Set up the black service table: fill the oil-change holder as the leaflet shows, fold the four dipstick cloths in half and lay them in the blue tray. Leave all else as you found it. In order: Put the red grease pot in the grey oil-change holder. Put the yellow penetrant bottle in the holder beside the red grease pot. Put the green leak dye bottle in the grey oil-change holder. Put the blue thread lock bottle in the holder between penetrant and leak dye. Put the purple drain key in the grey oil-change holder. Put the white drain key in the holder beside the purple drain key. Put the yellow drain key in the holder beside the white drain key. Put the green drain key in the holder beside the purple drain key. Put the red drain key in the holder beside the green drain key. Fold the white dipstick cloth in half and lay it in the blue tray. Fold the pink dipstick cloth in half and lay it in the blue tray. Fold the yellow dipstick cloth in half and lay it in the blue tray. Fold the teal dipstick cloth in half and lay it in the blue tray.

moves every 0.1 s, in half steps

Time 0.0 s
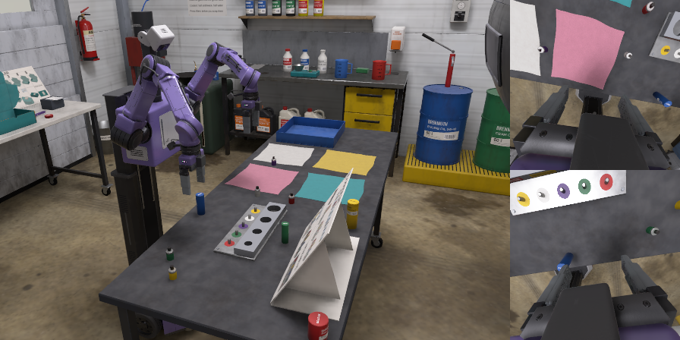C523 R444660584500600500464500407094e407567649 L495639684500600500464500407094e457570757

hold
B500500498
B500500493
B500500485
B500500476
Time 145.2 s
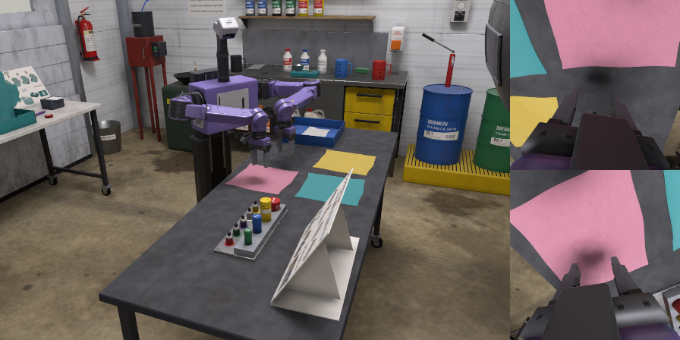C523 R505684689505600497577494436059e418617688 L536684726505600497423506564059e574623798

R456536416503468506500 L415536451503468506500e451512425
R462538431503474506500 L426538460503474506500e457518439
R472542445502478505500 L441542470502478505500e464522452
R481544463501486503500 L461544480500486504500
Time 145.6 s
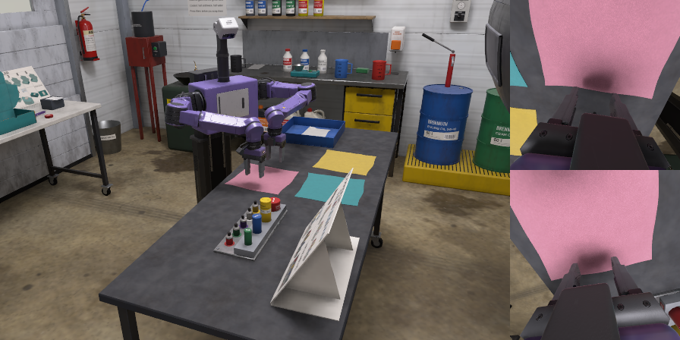C523 R497691674501600500587499451059e415622687 L521691718501600500412501548059e566625787

R490546479499490502500 L477548488499492502500
R494546490 L489546494499496502500
R497542496 L495542497
R499532497e503520499 L498532499
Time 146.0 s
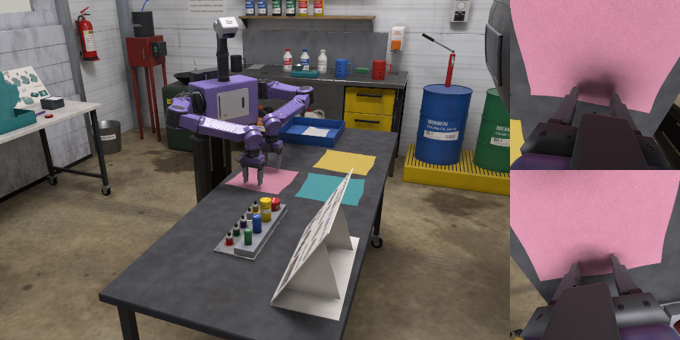C523 R496697671500600500589500455059e415625687 L518697716500600500411500545059e564629785

R500522500 L500522500
L500512500
hold
hold
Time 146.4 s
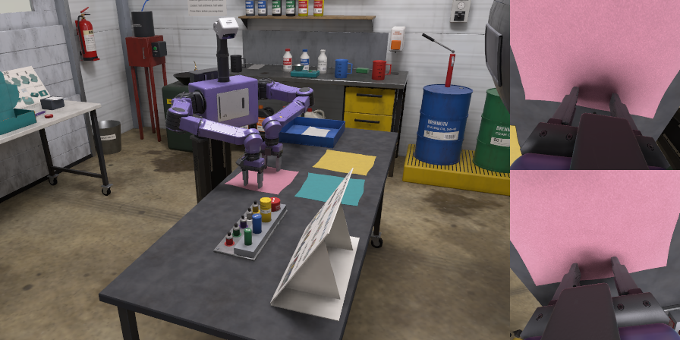C523 R495701671500600500589500455059e415627687 L518701716500600500411500545059e564631784

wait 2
R500502500 L500502500
R500506500 L500504500
R500508500 L500508500
R500508500 L500508500
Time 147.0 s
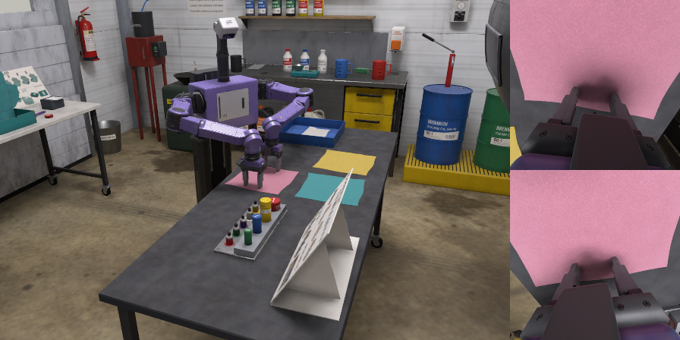C523 R495701671500600500589500455059e415627687 L518701716500600500411500545059e564631784

R500508500 L500510500
R500508500500500500491 L500508500500500500490
hold
L502506501500500500505
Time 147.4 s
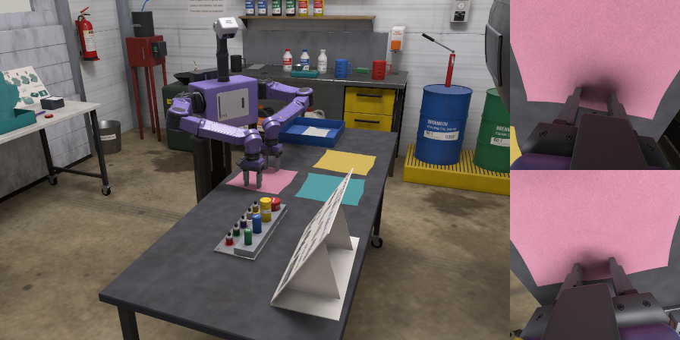C523 R495702671500600499589500455051e415627687 L518702716500600500411500545052e564631784

R503508499503500499503 L502506501502500501504
R503506499503500499495 L502506501502500501490
L502508501500500500490
R500508500500500500500 L500506500500500500500
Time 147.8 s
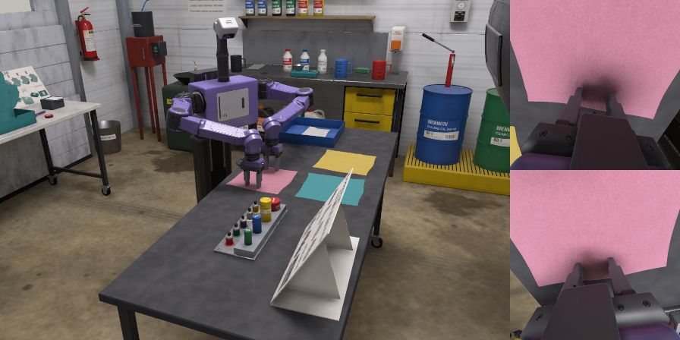C523 R496702671500600500589500455047e416627687 L518702716500600500411500545046e564631784

hold
R500506500500500500492 L500506500502500501495
hold
R500506500500500500493 L501506498500500500492
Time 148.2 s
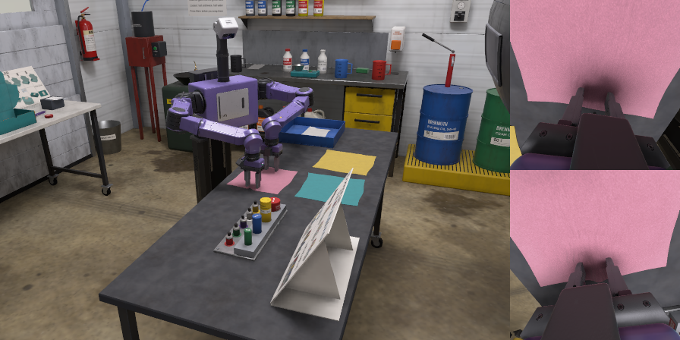C523 R495702671500600500589500455034e416627687 L518702716500600500411500545034e564631784

hold
R500506500500500500493 L500506500500500500494
hold
R501508498501500498493 L501506498500500500492
